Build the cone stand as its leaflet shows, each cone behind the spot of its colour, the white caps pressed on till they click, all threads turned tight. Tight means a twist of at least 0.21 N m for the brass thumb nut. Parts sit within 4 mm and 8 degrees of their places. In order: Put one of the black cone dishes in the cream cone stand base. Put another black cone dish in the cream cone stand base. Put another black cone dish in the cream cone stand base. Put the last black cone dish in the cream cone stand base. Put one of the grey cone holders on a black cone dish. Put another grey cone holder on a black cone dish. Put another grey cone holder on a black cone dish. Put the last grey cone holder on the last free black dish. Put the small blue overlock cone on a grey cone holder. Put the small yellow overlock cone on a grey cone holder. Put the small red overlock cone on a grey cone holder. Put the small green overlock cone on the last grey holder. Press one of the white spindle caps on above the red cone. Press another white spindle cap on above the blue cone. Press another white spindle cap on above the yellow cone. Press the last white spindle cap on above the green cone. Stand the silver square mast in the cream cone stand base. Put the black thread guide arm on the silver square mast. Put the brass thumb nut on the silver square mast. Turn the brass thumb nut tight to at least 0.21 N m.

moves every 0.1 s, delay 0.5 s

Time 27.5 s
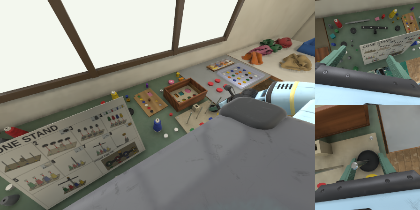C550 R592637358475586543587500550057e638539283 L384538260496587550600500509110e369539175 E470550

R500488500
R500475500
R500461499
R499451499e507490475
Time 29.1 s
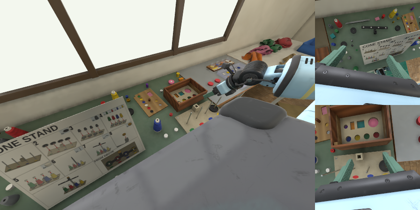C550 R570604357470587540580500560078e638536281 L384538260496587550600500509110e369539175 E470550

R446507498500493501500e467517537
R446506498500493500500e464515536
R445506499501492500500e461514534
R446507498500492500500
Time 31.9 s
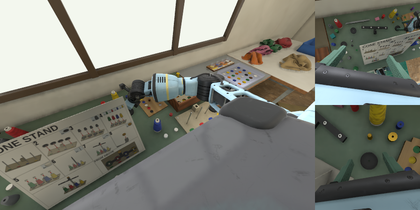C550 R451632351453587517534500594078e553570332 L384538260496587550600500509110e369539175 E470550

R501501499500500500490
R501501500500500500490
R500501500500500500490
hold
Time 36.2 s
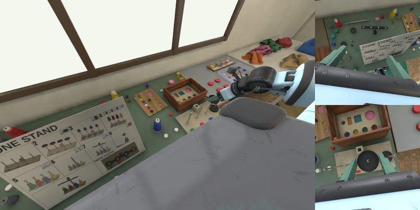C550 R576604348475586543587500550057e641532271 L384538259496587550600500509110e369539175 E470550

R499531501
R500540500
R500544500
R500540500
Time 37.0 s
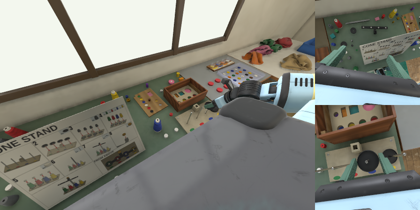C550 R576621348475587543587500550057e639535278 L384538259496587550600500509110e369539175 E470550

hold
hold
R500500500500500500510
hold
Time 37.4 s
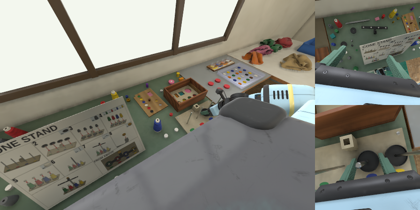C550 R576635348475587543587500550057e637540285 L384538259496587550600500509110e369539175 E470550

hold
hold
R500494500 L497504503500500500468
R500484500 L493512509
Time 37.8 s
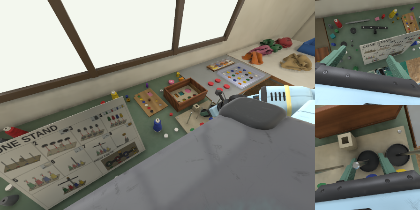C550 R576636348475587543587500550057e637540286 L384538259496587550600500509110e369539175 E470550

R500471500 L487522517500499500500
R500458500e507488479 L482531524
R498451501499499499500e507490478 L478536528500499500500
R494450504499497499500 L477537528500498500500
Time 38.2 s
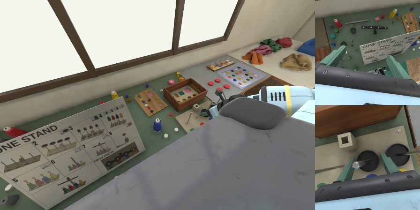C550 R576636348475587543587500550067e637540286 L384538260496587550600500509110e369539175 E470550

R486454508500495500500 L477539529
R478456513500493501500 L477537530501498500500
R475463513500491500500 L478537530
R476469510500491500500 L478537530
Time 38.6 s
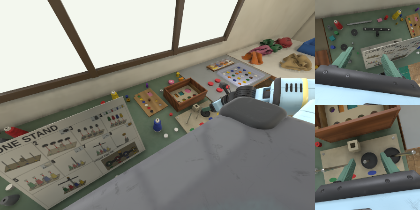C550 R575622349475587543587500550067e639537280 L377549268495587550600500510078e368542177 E470550

R479474506500493500500 L477538529501498501500
R482479503500495500500 L477538529
R480477501500494500500 L477537529500498500500
R474470499500492500500 L477537530500498500500e503512525
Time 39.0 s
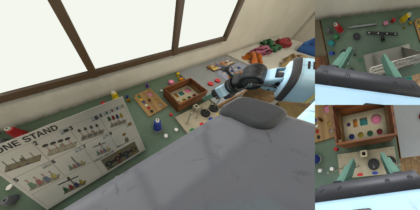C550 R568601353471587541582500557067e639534277 L368566280494587549599499513078e368548182 E470550

R468465496500491500500 L478538529
R465465491500491500500 L479540527501499501500
R464465487500491500500 L482543523
R465467484500491500500 L487547517501499500500
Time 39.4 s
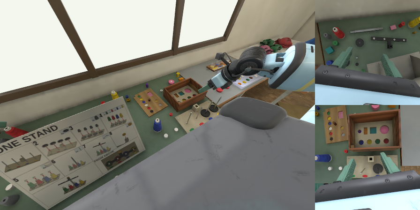C550 R559590355468587538576500565067e637536284 L358583293493587549599500514078e368555191 E470550

R470472485500492500500 L492549511
R478480489500494500500 L495550506
R487488493 L498543503500499501500
R495495497 L500532501
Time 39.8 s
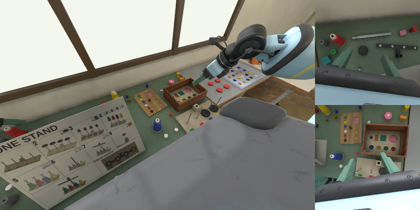C550 R545575351463587533566500575067e633539293 L349600304492587549599500516078e370560202 E470550

L500519500
L500508500
hold
hold
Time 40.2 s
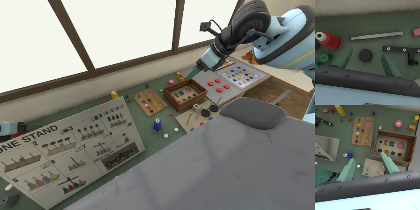C550 R534564346460587529558499582067e626541304 L346621308492587549599500517078e374568208 E470550

L501506500
L503514500
L504521499
L503523499
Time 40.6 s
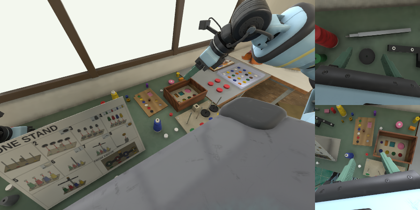C550 R533563345460587529557499582067e625541306 L345628308491587549599500517078e375572209 E470550

L502521500
L501515501501500500460
L500509500501500500460
L500504499500500500460
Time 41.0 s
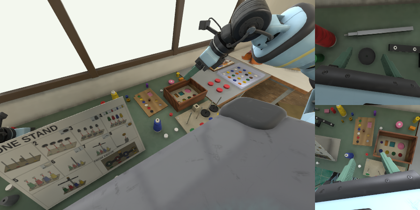C550 R533563345460587529558499582067e625541305 L346632308491587549599500517078e376573209 E470550

L500501500500500500460
L500501500500500500490
L500501500500500500490
L500501500500500500490
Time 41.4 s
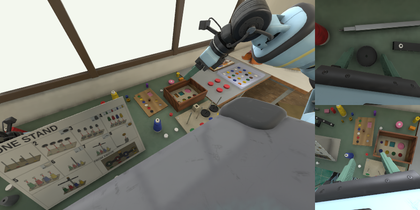C550 R533563345460587529558499582067e625541305 L347640308491586550599500517064e378577210 E470550

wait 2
L500488500
L500474500
L500459500
L501451499
L500445499
L500445500
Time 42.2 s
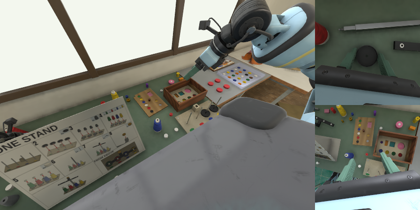C550 R533563345460587529558499582067e625541305 L347641308491586550599500517057e378577210 E470550

L501446500
L501445500
L500445499
L500446499
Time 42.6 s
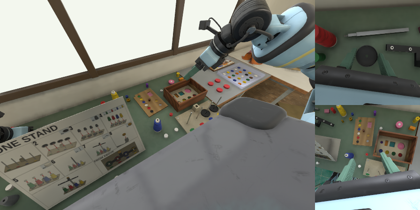C550 R533563345460587529558499582067e625541305 L347625308491586550598500517057e374571207 E470550

L500446500e497473508
L500445501e499473510
L500445500
L501446499
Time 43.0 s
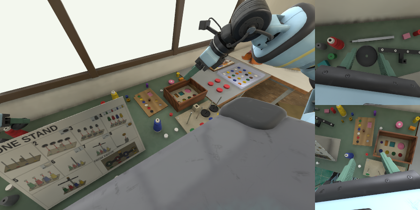C550 R533563345460587529558499582067e625541305 L347600308491586550598500517057e372562207 E470550

L501445499499500500500
L502446500
L509449498500498500500
L519455495500495500500
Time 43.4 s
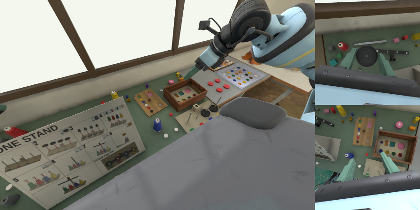C550 R533564345460587529558499582067e625541306 L347577308491586550598500518057e370552210 E470550

L533469492500492500500
L545483490500490500500
L550494489499489500500
L553500491499488499500
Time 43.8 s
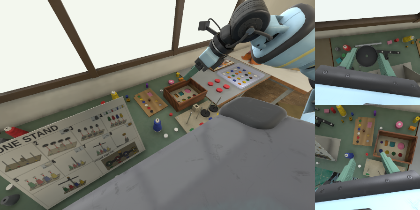C550 R533564345460587529558499582067e625541306 L347553308492587549598500517057e372541216 E470550

L553502495500486499500
L553502499500486499500e506486512
L554502503499486499500e509472513
L552501506499485499500e514467519
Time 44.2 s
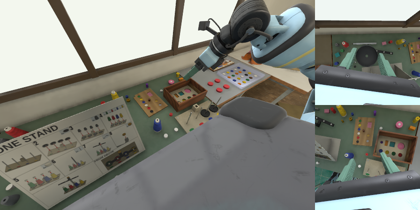C550 R533564345460587529558499582067e625541306 L361538305486586549596500528057e372535216 E470550

L546501509499486500500e517468521
L538500511500488500500e519470521
L530500512500490499500e517475517
Re500499500 L526501513500491499500e519477517
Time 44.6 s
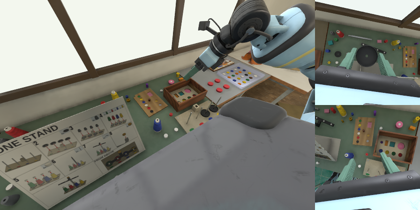C550 R533564345460587529558499582067e625541306 L384538303476586545588500547057e373533219 E470550

L530500520500489500500e528475525
L536501528500486500500e538473532
L538503534500485500500e545480538
L534508535500486500500
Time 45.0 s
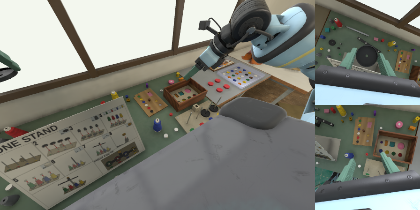C550 R533563345460587529558499582067e625541305 L404538307467586538577500564057e380518227 E470550

L524524527500489500500
L514537517501493500500
L506548508
L502550502
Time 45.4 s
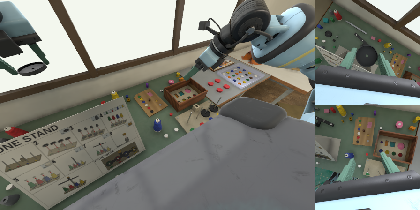C550 R533564345460587529558499582067e625541306 L417538316462587532564500577057e393508238 E470550

L500541500
L499529500
L500514500
hold
